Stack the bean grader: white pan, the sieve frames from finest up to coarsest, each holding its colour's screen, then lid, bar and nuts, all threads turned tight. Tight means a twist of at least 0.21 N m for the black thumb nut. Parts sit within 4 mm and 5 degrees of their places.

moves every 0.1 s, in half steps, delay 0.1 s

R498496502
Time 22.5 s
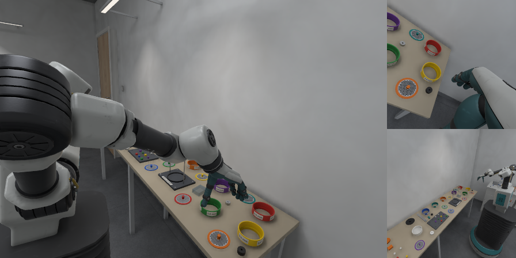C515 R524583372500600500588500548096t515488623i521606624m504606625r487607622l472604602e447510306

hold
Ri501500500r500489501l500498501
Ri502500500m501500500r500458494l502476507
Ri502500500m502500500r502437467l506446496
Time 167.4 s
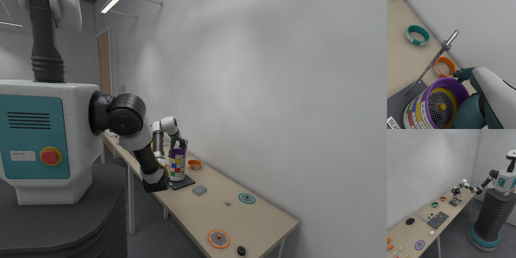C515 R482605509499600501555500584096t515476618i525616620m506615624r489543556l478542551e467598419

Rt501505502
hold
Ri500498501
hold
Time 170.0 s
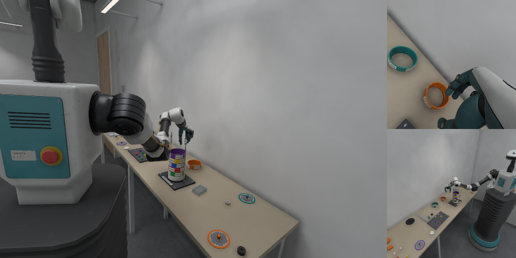C515 R491598540500600500560500580039t515516624i523569626m506571625r490540566l479539560e463578446

Rt500504499i500497499m500495499l500500499
Rt500503500i500500499m500499500l500500499
Rt500506499i500497499m500497499r500500499 B501500500
Rt501514497i499494499m500494498r500500497l500500498 B504502501
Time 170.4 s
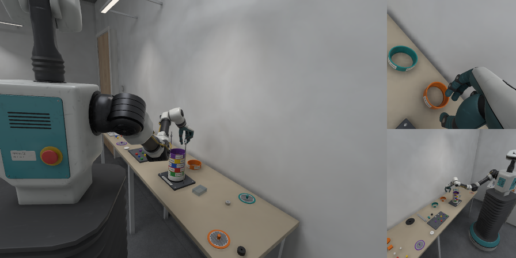C515 R491598540500600500560500580028t515524624i523567625m506567625r490540566l479539559e463578446

Rt500502500i500500501m501500500r499500500l500500501 B508505503
Rt500496501i500504501m500504501 B513507504
Ri501505501r500500502 B517509505
B521512506
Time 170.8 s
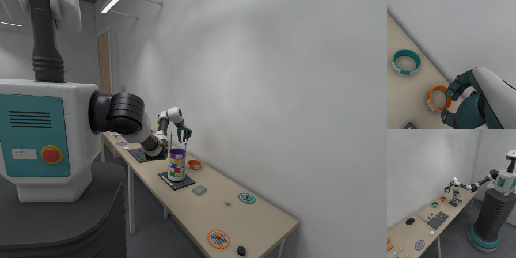C515 R487598544500600500560500580025t515527624i523567625m506567625r490540566l479539560e460578449

R498498502 B525514508
B528516509
B532518510
B535520511
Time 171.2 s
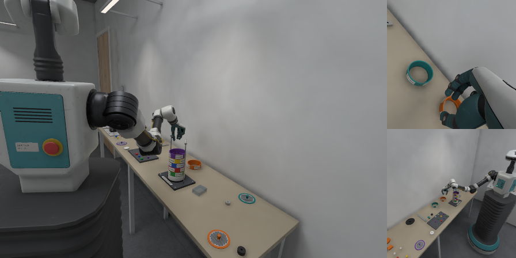C515 R475598557500600500558500582029t515525624i524568626m506569625r490540566l479539560e451578460

B538521512
B541523512
B544524513
B545526514
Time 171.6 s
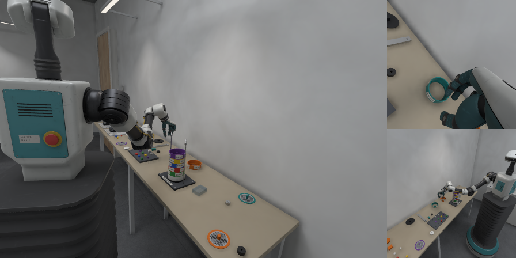C515 R457598575500600500555500584029t515525624i524568626m506569625r490540566l479539560e437578477

B546526515
B548527515
B549528515
B549528515
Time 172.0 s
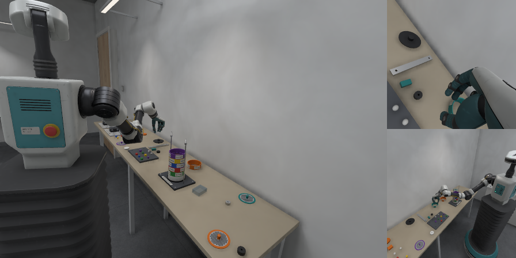C515 R433598596500600500551500586029t515525624i524568626m506569625r490540566l479539560e419578497

B548527515
B549527515
B548527515
B546526514
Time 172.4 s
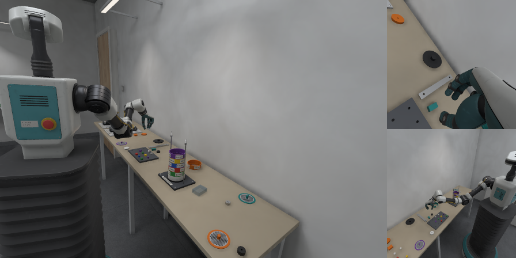C515 R406598619500600500547500589029t515525624i524568626m506569625r490540566l479539560e394578521

B546526514
B544525514
R499496496 B542524513
B538521512
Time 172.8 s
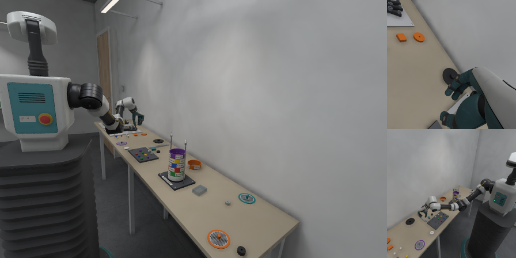C515 R385598634500600500543500590029t515525624i524568626m506569625r490540566l479539560e379578535

B536520511
B532518510
B529516509
B526514508
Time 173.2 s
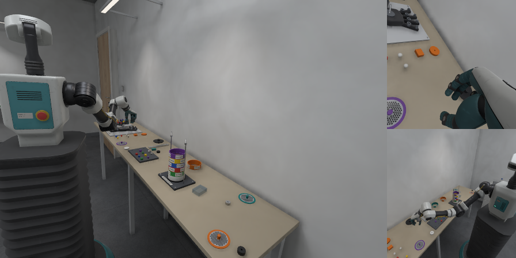C515 R366598647500600500540500592029t515525624i524568626m506569625r490540566l479539560e363578548

B522512507
B518510505
B514508504
B509506503
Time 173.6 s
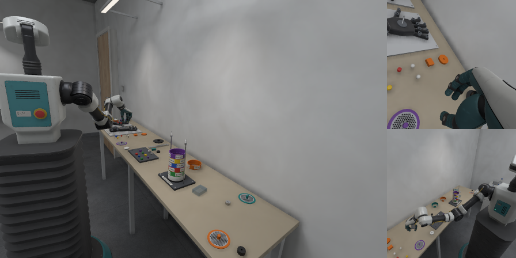C515 R355598655500600500539500592029t515525624i524568626m506569625r490540566l479539560e353578556

B505503502
hold
hold
hold
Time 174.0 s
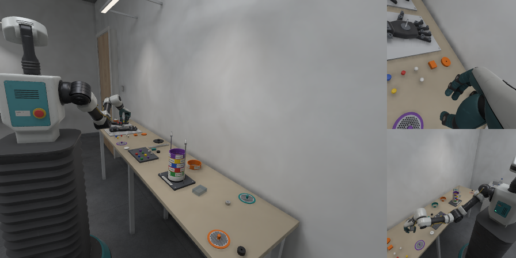C515 R352598656500600500538500592029t515525624i524568626m506569625r490540566l479539560e350578559

hold
hold
R495514493
R494534487
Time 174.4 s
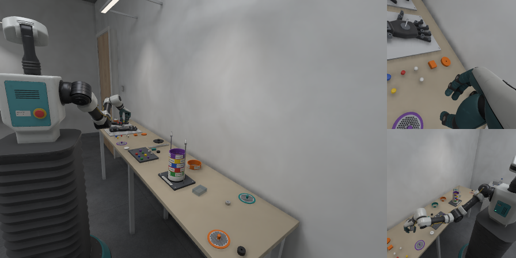C515 R352598657500600500538500592029t515525624i524568626m506569625r490540566l479539560e350578559

R493560481
R489574476500502500500
R488586474
R485588476
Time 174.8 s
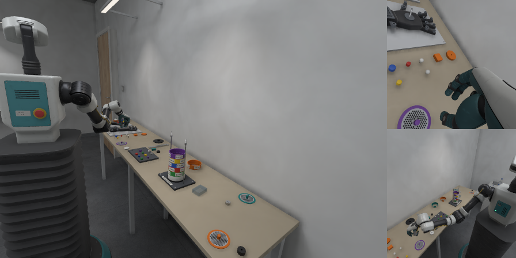C515 R350614652500600500539500592029t515525624i524568626m506569625r490540566l479539560e349585552

R487586476
R487582478502502500500
R490566482
R496546489
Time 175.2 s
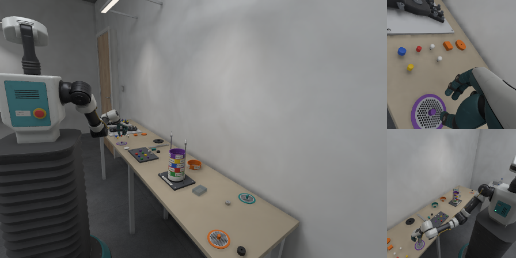C515 R348630649500600500540500592029t515525624i524568626m506569625r490540566l479539560e349590547

R499520496
hold
hold
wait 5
R500508498
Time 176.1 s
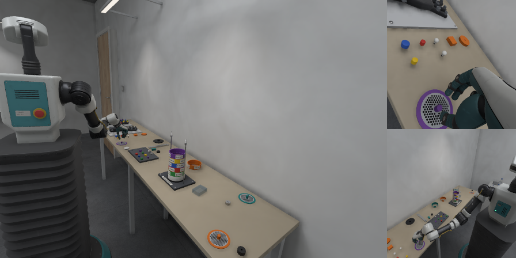C515 R348635648500600500540500592029t515525624i524568626m506569625r490540566l479539560e348591545

R500520498
R501534496
R499540496
R498534498
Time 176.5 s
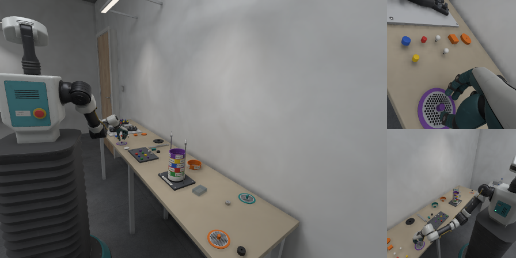C515 R348639648500600500540500592029t515525624i524568626m506569625r490540566l479539560e348591545

R498520498
R500508498
R500500498500500500500
hold
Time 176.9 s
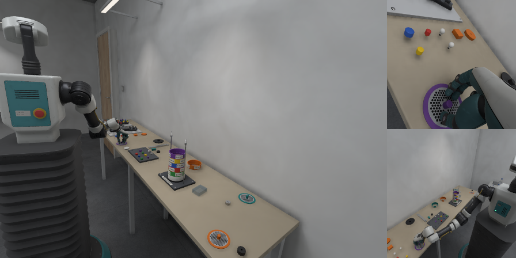C515 R348645648500600500540500592029t515525624i524568626m506569625r490540566l479539560e348591545

hold
R499496496
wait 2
Rt500505500i500494500m500496500
hold
Rt500505500i500494500m500495500
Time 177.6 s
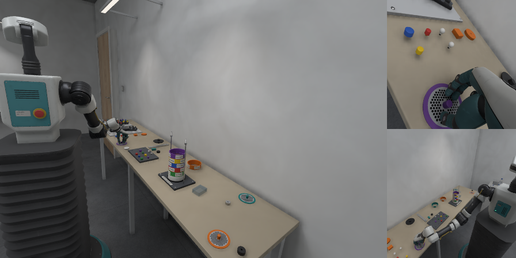C515 R348645648500600500540500592027t515526624i524567626m506568625r490540566l479539560e348591545

Rt500504500i500494500m500496500
Rt500504500i500494500m500496500
Ri500494500m500495500
Rt500504500i500494499m500495500
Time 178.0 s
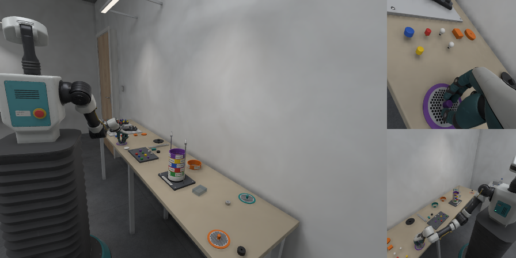C515 R348645648500600500540500592014t515532624i524559626m506562625r490540566l479539560e348591545

Rt500504500i500493499m500495500
Rt500499500i499499500m500495500
Rm500495500
Rt500503499i499497499m500500499
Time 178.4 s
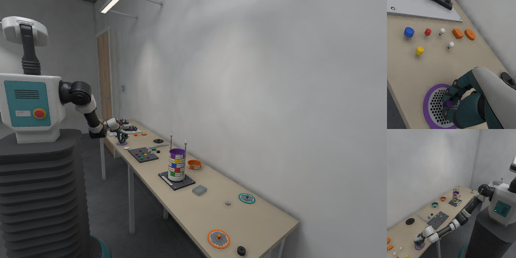C515 R348645648500600500540500592008t515533625i525555626m506556625r490540566l479539560e348591545

Rt501510498i499495499m500500499r500501499l500500499
Rt501513497i499494498m500499499r500500497l501500497
Rt501511497m500497499
Ri499494497m500496498r500500497l501501497
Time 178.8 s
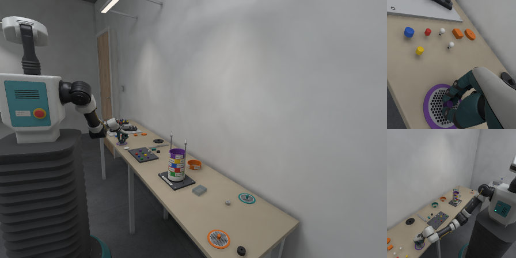C515 R348645648500600500540500592006t515534624i524555626m506556625r490540565l479539559e348591545

R498494498r500500497l501500497
R498482498i498493498r500500497
R498462498i498494498r500500497l500500498
R502434500
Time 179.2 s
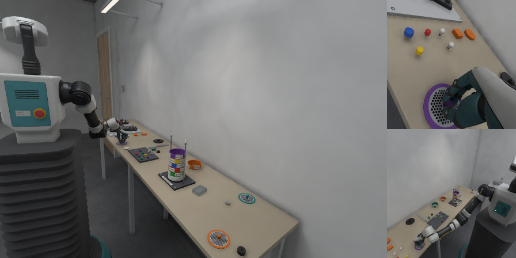C515 R348643648500600500540500592006t515535624i524554626m506556625r491540561l480539555e348591545

R504408501500496500500r500501497l500500498
R507392505500492500500
R514388512500486500500l500501498
R518388517500482500500t502510497m500496498r499501499
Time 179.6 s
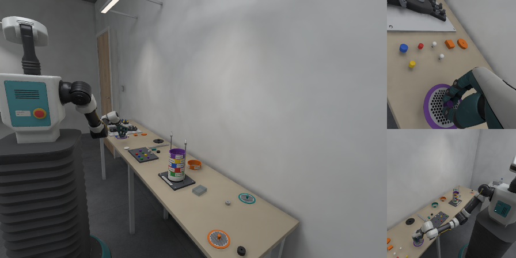C515 R349628649500600500537500593006t515535624i524554626m506556625r491540558l479539553e350590546

R519390519500480500500r499501499
R520390517498480500500l500501499
R520392515498480500500r500501499
R516402512500482500500
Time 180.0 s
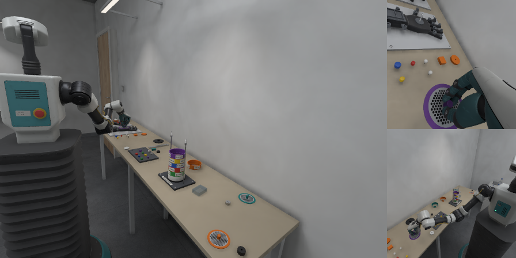C515 R353606653500600500524500597006t515535624i524554626m506556625r490541557l479541552e355584554

R511422510500486500500
R507452505500492500500
R504478501
R500492498
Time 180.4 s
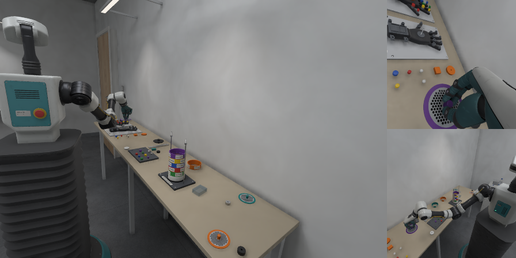C515 R356590655500600500514500599006t515535624i524554626m506556625r490542556l478541551e358577560

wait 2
B500500498
R498496498 B499500492
B499499482
B498498472
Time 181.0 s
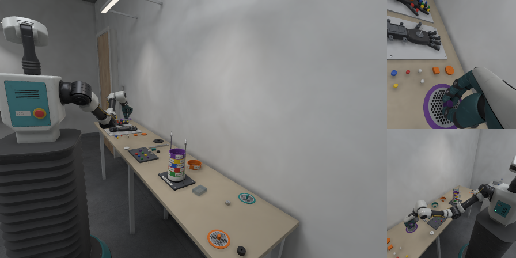C515 R359590655500600499516501599006t515535624i524554626m506556625r490542556l478541551e360577558

B498498464
B497498456
B497497447
B496496440
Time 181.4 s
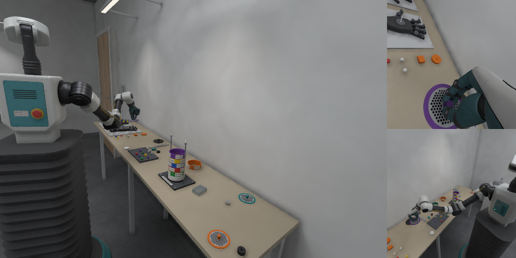C515 R381590647500600500527500596006t515535624i524554626m506556625r490542556l478541551e372577551

B496496434
B495497430
B495496424
B495496422
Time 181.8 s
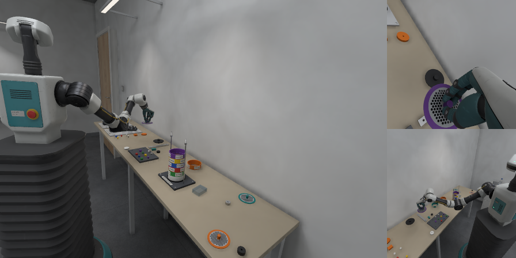C515 R417590629500600500546501589006t515535624i524554626m506556625r490542556l478541551e389577535

B495496419
B494496419
B495496420
R496494497500500498500 B495496421
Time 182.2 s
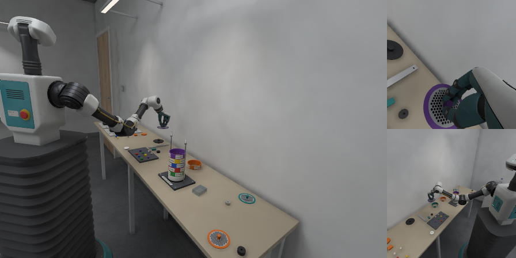C515 R454590597500600500567500575006t515535624i524554626m506556625r490542556l478541551e404577513

B495496424
B495496426
B496496431
B496496436
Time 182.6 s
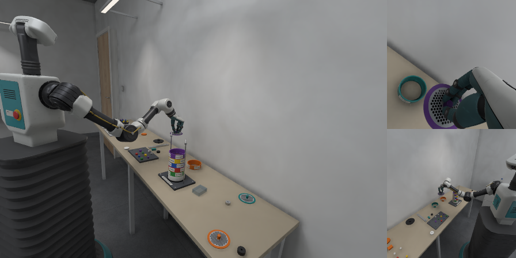C515 R478590565500600500580500560006t515535624i524554626m506556625r490542556l478541551e411577496

B496497443
B496498450
R496496499 B497498459
B498498467
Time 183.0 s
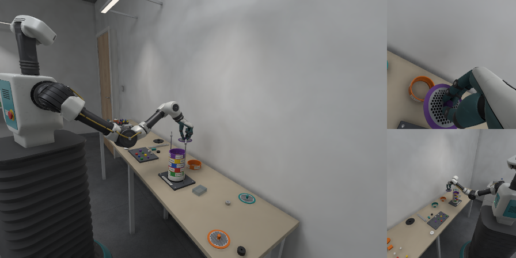C515 R493590533500600500590500545006t515535624i524554626m506556625r490542556l478541551e415577477

B499499477
B499499486
hold
hold
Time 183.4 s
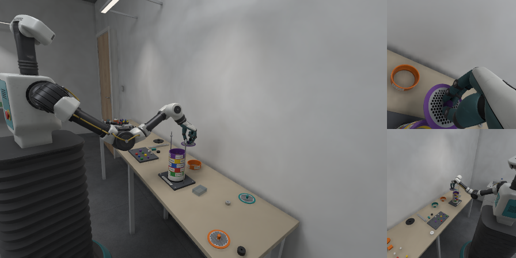C515 R498590518500600500593500537006t515535624i524554626m506556625r490542556l478541551e416577469

R494496497 B500500500
R481496491500494500500
R466496481500486500500
R450498468500476500500
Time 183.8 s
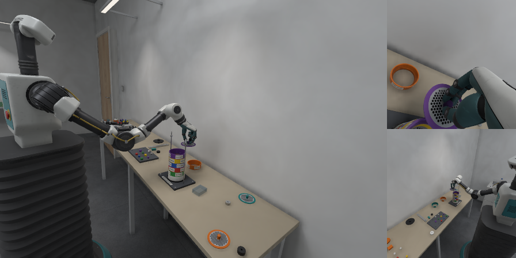C515 R497590518500600500592500539006t515535624i524554626m506556625r490542556l478541551e415578468

R439498463500472500500
R442500467500474500500t502511497m499495498r500501499
R453502475500480502500t502512497i499493498
R470510485500486502500
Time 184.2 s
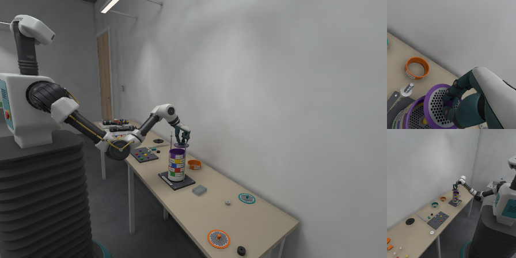C515 R485590510501600500583499556005t515535624i524554626m506556625r490542556l478541551e413585452

R483520493
R492524497t501511496
R496522499t501509497i497494497m500496498
R496514499500498500500t501507498i498494498m500497499
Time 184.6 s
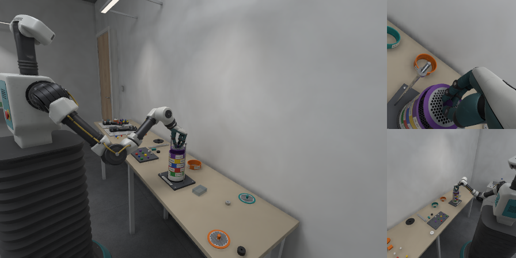C515 R482594509500600500581500559004t515536624i525554626m506556625r490543556l478541551e412587449

hold
Ri498494498
hold
hold
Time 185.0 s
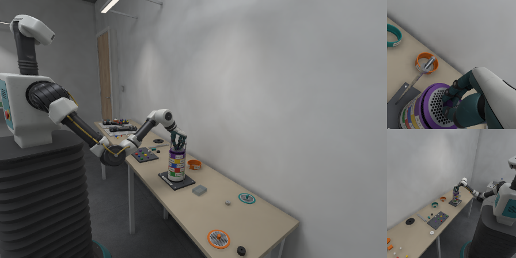C515 R482597509500600500580500560005t515535624i525554626m506556625r490543556l478541551e411588448

R498496500502500498500
R498496500505500497500
R496500497507500497500
R496506497
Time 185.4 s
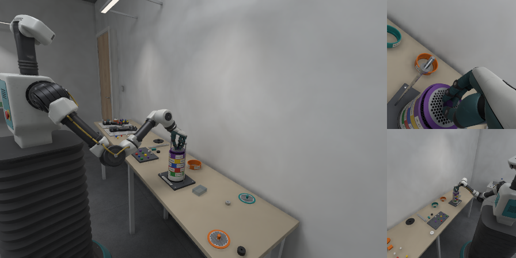C515 R482597509501600502580498560005t515535625i524554626m506555625r490543556l478541551e411588446

R498514500502500498500
R498522500
R496526499
R496526499
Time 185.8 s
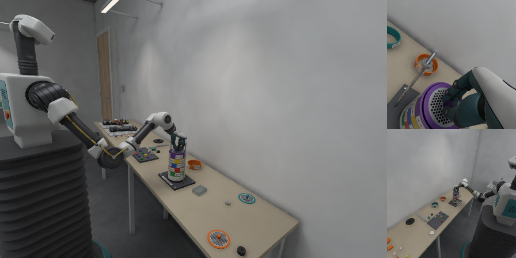C515 R482600509502600503580496560005t515535625i524554626m506555625r490543556l478541551e410590444

R498520500
R496514499
R496506499
hold
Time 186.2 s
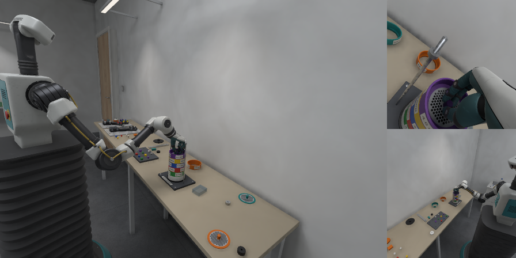C515 R482605509502600503580496560005t514535625i524554626m506555625r490543556l478541551e408591443

Rt502510497i498493497
Rm500496498
Rt502512496i498492497
R498498500t501506498i499496499m500498499
R498496500t500499500i500500501m500500501
R498486500t500497500i500502500m500502500
